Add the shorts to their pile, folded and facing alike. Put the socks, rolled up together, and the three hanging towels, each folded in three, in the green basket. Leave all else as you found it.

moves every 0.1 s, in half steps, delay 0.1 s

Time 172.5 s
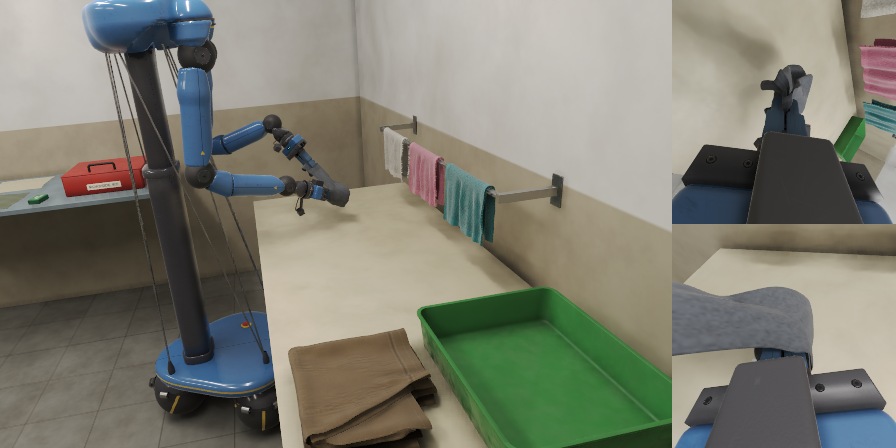C520 R494643709578539549553500415007e384593641 L472618729563574477557436448007e358593756

R500500500528512517500 L512508500498504500500
R500498500528512517500 L512508500498504498500
R500498502528512517500 L512508500498504498500
R498500502528512517500 L513508498498504500500
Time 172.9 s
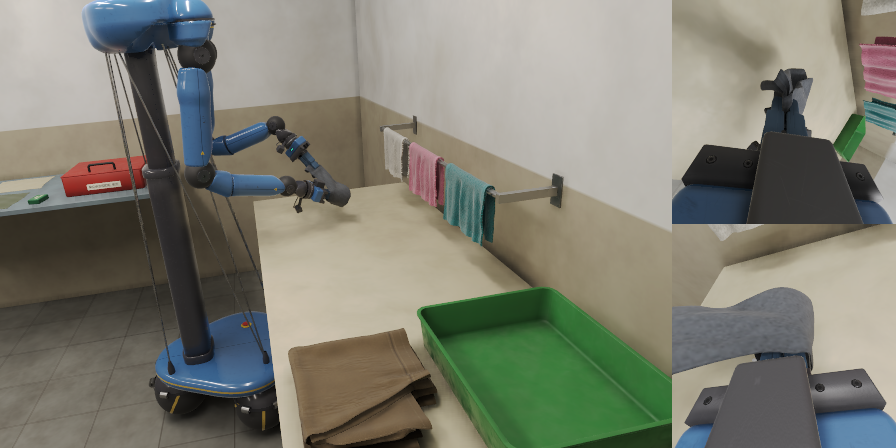C520 R494643709578539550543525413007e384593641 L474620729563573475555435447007e360593756

R500500500526512517500 L514506498500504500500
R500500500526512517500 L514508498500506498500
R500500500528512517500 L514508498498506498500
R500500500528512517500 L513508498498504500500
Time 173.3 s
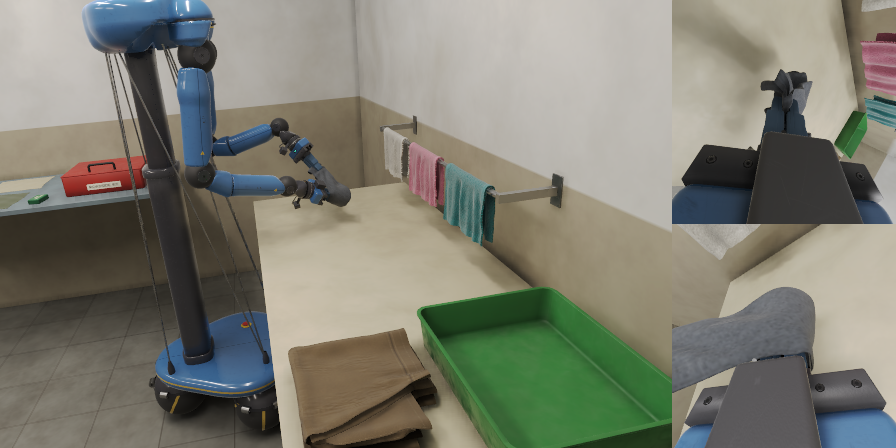C520 R494643709577539550531547417007e384593641 L478622728562573472552435445007e363594755

R500498500528512517500 L513506498498504500500
R500498502528510517500 L513508498498504498500
R498500502525510519500 L513508498498504498500
R498500500525512519500 L514506498500506498500
